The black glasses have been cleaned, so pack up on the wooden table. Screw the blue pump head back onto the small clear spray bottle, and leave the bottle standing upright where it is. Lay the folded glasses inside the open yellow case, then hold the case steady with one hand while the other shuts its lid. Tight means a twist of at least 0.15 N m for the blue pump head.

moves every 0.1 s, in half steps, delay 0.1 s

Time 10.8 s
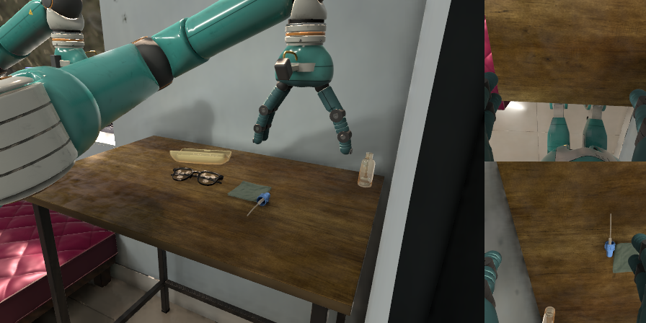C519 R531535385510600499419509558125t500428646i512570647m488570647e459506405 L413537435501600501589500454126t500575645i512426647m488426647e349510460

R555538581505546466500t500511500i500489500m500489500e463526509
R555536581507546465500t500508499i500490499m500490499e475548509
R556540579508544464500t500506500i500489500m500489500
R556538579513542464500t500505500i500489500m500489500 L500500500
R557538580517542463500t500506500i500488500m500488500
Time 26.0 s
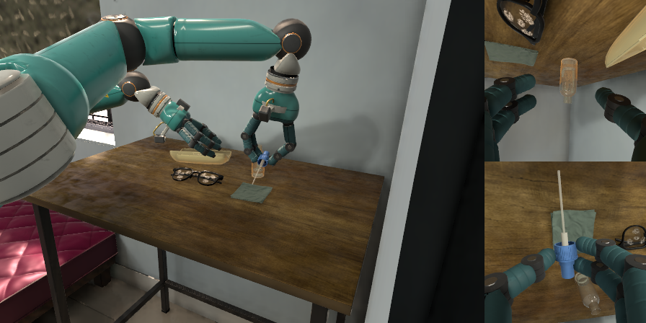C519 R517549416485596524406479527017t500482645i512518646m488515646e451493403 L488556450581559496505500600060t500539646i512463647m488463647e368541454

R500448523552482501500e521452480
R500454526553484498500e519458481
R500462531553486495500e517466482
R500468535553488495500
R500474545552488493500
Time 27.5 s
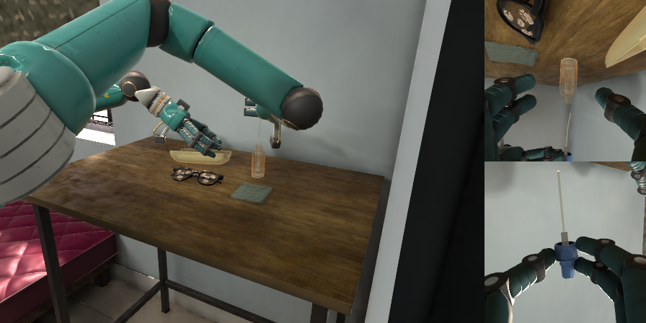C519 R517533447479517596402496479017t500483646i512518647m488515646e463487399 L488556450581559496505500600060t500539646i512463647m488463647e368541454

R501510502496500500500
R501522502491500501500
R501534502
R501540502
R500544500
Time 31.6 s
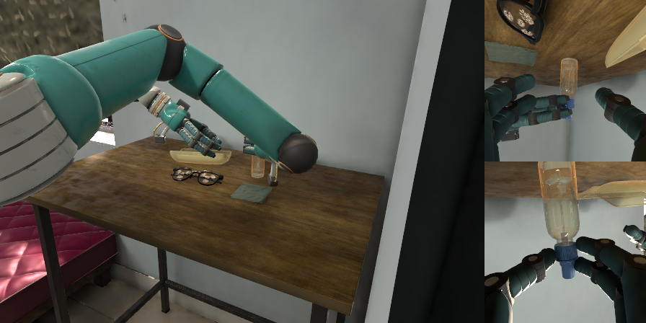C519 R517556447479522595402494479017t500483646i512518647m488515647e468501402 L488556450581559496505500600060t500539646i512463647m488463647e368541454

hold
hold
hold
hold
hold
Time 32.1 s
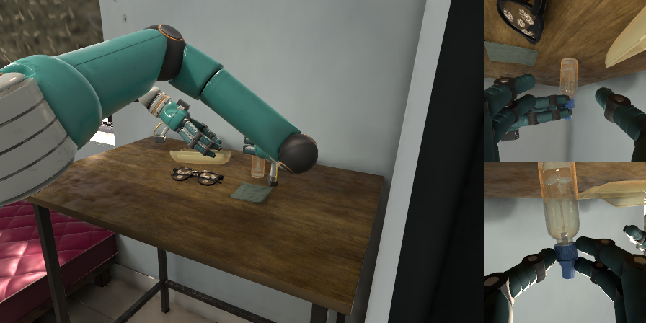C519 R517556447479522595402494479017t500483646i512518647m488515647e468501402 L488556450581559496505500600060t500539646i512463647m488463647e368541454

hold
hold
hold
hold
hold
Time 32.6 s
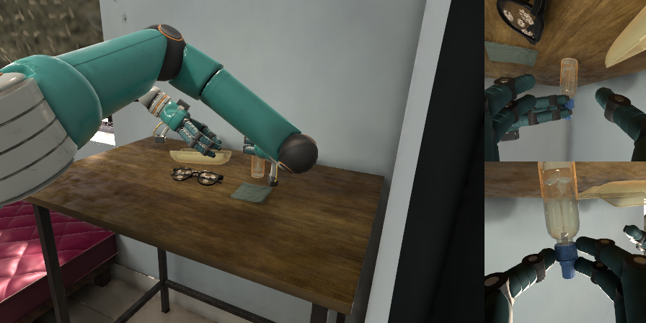C519 R517556447479522595402494479017t500483646i512518647m488515647e468501402 L488556450581559496505500600060t500539646i512463647m488463647e368541454

hold
Rt500507498i500494498m500494498 Lt500497500i500504500m500504500
Rt500503499i500498499m500498499 Lt500495500i500505500m500505500
Rt500499500i500501500m500501500 Lt500495500
Rt500498500i500502500m500502500 Lt500497499
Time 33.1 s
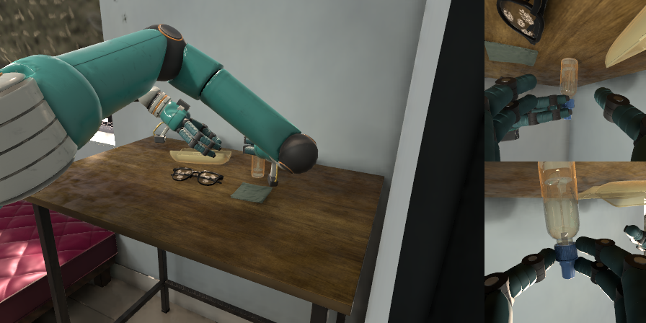C519 R517556447479522595402494479018t500482646i512519647m488515647e468501402 L488556450581559496505500600054t500536646i512466647m488466647e368541454

Rt500497500i500503500m500503500 Lt500489497i500509498m500509498
Rt500496500i500504500m500504500 Lt500498500i500501500m500501500
Rt500490500i500509500m500511500
Ri500507500
hold
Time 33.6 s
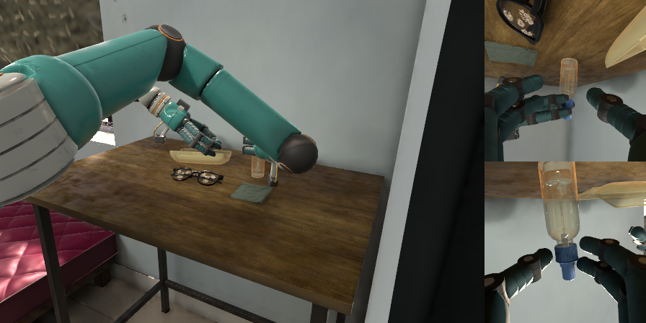C519 R517556447479522595402494479032t500475646i512525647m488523647e468501402 L488556450581559496505500600046t500532645i512469647m488469647e368541454

Lt500501500
hold
hold
hold
hold
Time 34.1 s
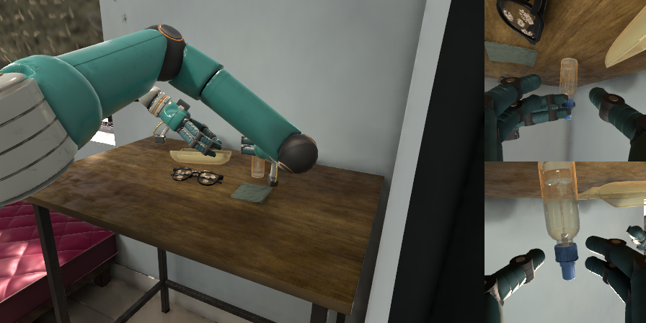C519 R517556447479522595402494479040t500471646i512528647m488528647e468501402 L488556450581559496505500600048t500533646i512468647m488468647e368541454

R500500500497500499500
R499496503478500495500
R497492507456500490500
R495488508445500487500
R497488507442500486500
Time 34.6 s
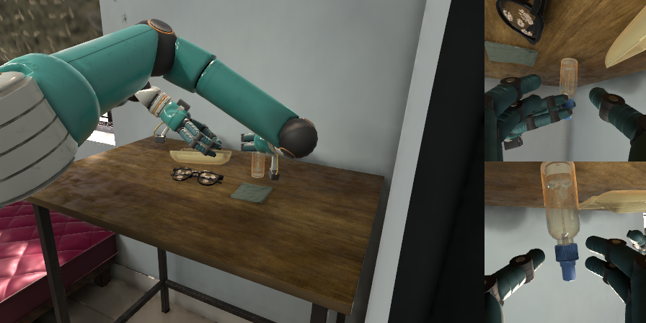C519 R516555448480543588402495480040t500471646i512528647m488528647e459497403 L488556450581559496505500600048t500533646i512468647m488468647e368541454

R498490508440500487500
R498494508440500487500
R498494508442500486500
R496496509442500486500
R498500508442502486500
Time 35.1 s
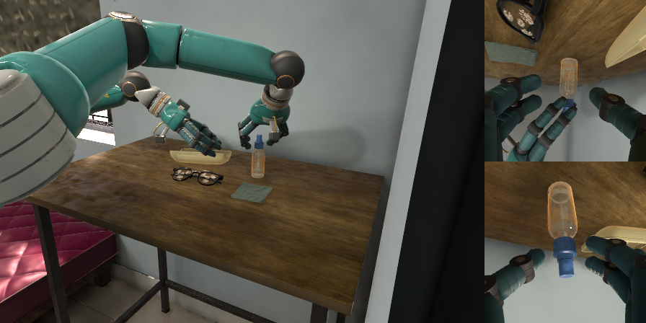C519 R516554449489588547402497483040t500471646i512528647m488528647e450498404 L488556450581559496505500600048t500533646i512468647m488468647e368541454

R499504506442502486500
R499506506442500486500
R499508506445496487500
R499506503465464489500
R498502501488426496500
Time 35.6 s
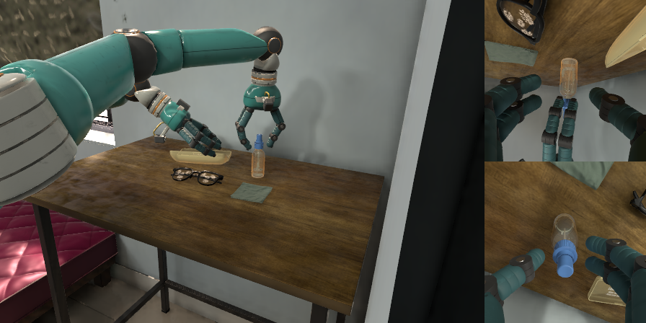C519 R516555450500600502402500479040t500471646i512528647m488528647e456505405 L488556450581559496505500600048t500533646i512468647m488468647e368541454

R498498501500408500500e501492497
R498500501501404502500
R500500500500404500500
R500502500500408500500 L503504501
R498500501502440499500 L520514502
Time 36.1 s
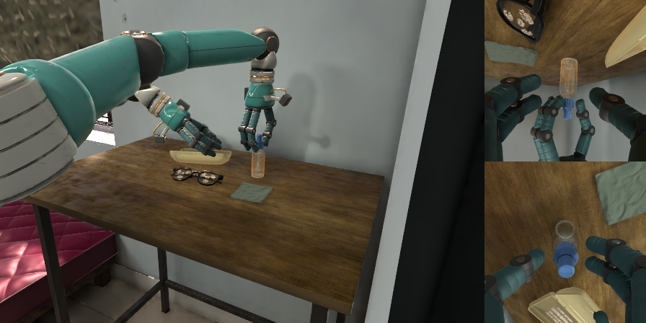C519 R516555450500600499452499412040t500471646i512528647m488528647e456504405 L488556450581559496505500600048t500533646i512468647m488468647e368541454

L542526503
R500500500500496500500 L553532502
L556534503
L554530504
L551528503
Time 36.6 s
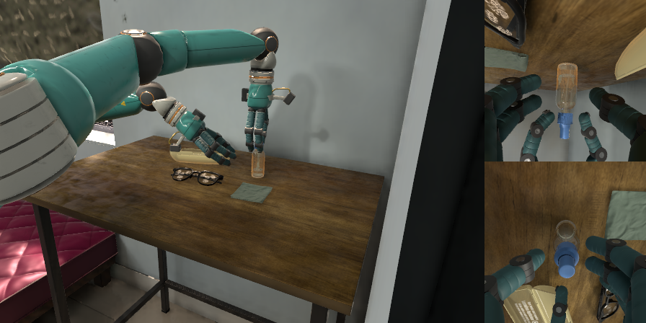C519 R516555450500600500469500405040t500471646i512528647m488528647e456504405 L500564450581559496505500600048t500533646i512468647m488468647e380543448

L546522502
L542516500
L540510501
L539506499
L525504499
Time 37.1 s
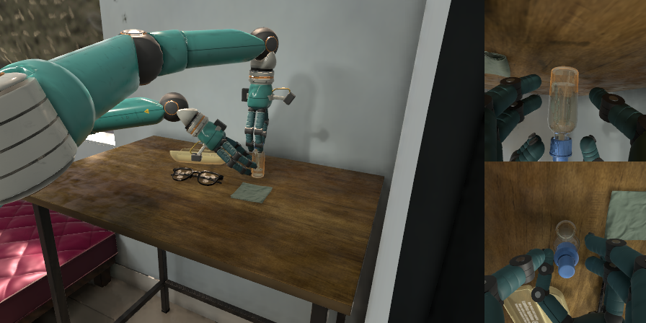C519 R516555450500600500469500405040t500471646i512528647m488528647e456504405 L512568451581559496505500600048t500533646i512468647m488468647e392541440

L509502499
hold
hold
hold
L500500500
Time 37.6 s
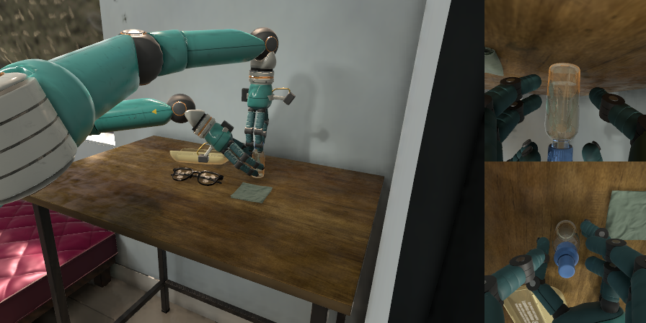C519 R516555450500600500469500405040t500471646i512528647m488528647e456504405 L514569450581559496505500600048t500533646i512468647m488468647e393541439

hold
hold
hold
hold
R500500500500460500500t500502500i500499500m500499500 L499500498t500494500i500506500m500506500
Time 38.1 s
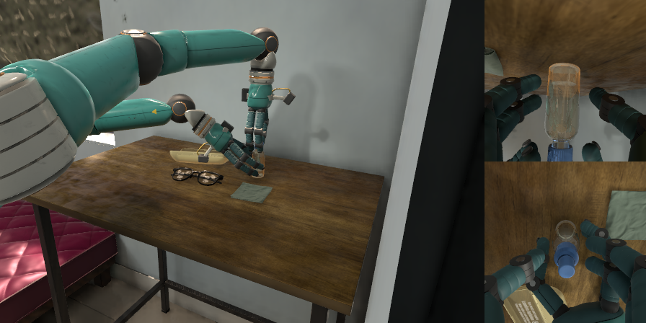C519 R516555450500600500469500405040t500471646i512528647m488528647e456504405 L514569450581559496505500600048t500533646i512468647m488468647e393541439

R500500500500420500500t500506499i500496499m500496499 L498500497t500488500i500512500m500512500
R500500500500406500500t500503500i500497500m500497500e501488497 Lt500488500i500512500m500512500
R500500500500404500500t500505498i500495499m500496499 Lt500498499i500502499m500502499
R500500500500404500500t500499500i500499500m500499500 Lt500494498i500505498m500505498
R500500500500404500500t500499500 Lt500489496i500507497m500508497
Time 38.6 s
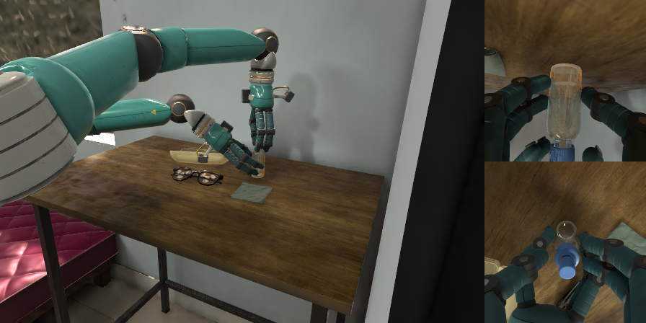C519 R516556450500600500542499409032t500475645i512525646m488525646e456502405 L514569450581559496505500600030t500524646i512477647m488477647e393541439

R500500500500404500500 Lt500487496i500510497m500510497
R500498500502410499500 L500500500i500509498
R500500500502444499500 Lm500510498
R500500500500480500500
hold
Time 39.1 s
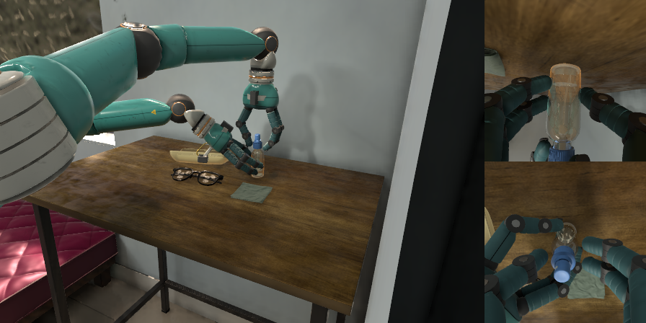C519 R516555450501600500591499458033t500474645i512525646m488525646e456501404 L514569450581559496505500600026t500522645i512479646m488478646e393541439

hold
hold
hold
hold
hold
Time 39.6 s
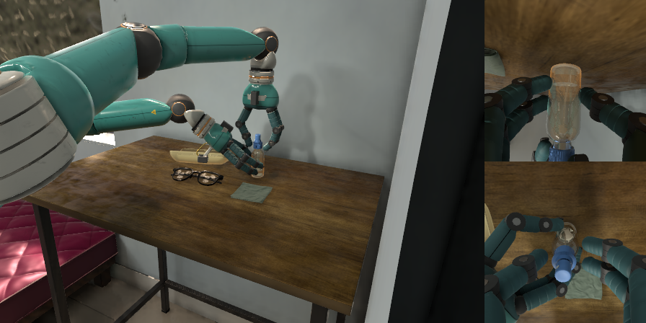C519 R516555450501600500591500458033t500474645i512525646m488525646e456501404 L514569450581559496505500600026t500522645i512479646m488478646e393541439

hold
R498500497t500507500i500493500m500493500
R495498496t500511500i500489500m500489500
R496498498t500512500i500489500m500489500
Rt500507498i500495499m500495499
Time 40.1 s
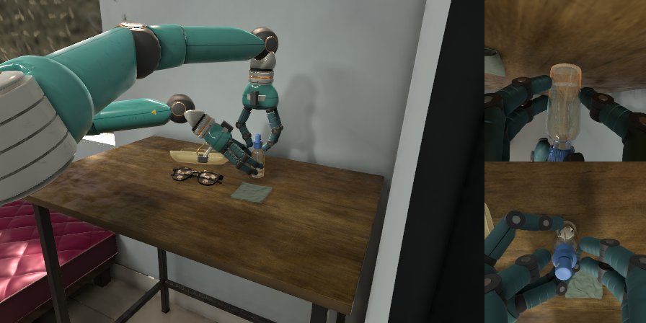C519 R515555449501600500591500458020t500481645i512518647m488518646e455501405 L514569450581559496505500600026t500522645i512479646m488478647e393541439

Rt500516493i500488495m500489495
Rt500526486i500480491m500481491
Rt500527485i500478490m500480491
R500500500500508500500t500527485i500477490m500479491
R500500500500544500500
